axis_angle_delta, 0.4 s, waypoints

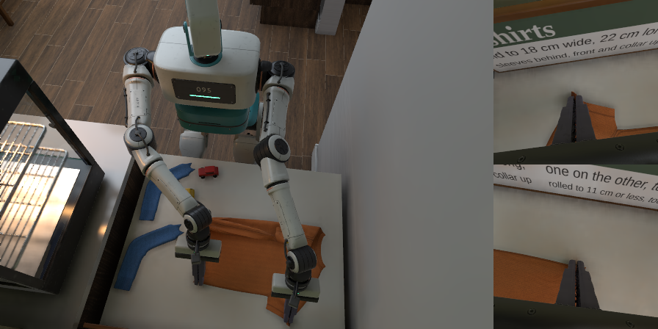R 679 52 748, 46 0 -89, -1 -100 0, 3. L 753 339 748, 46 0 -89, -1 -100 -1, 3. Base. Camera 857 208 1829, -49 -4 -87, -11 99 1

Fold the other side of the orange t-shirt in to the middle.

right position: 0.0 0.3 -0.5; rotation: 0.27 0.95 0.12 0.4; gripper: 0.3
left position: 0.0 0.1 -0.6; rotation: 0.01 0.98 0.21 0.4; gripper: 0.2
base: 0.0 0.0 0.0
